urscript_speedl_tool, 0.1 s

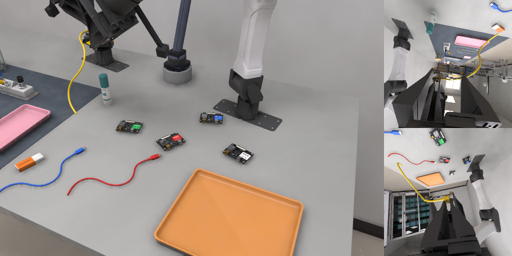R -233 254 730, 69 63 -35, 45 -1 89, 10. L -196 276 687, -72 59 37, -46 -1 -89, 64. Camera 531, 0 61 80, 100 0 0

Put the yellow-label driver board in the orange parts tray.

speedl(in_tool([0.020, 0.005, 0.016, 0.04, -0.11, -0.09]), a=5) # right
rq_move(255) # right
speedl(in_tool([0.013, -0.005, 0.001, 0.02, 0.04, -0.04]), a=5) # left
rq_move(72) # left
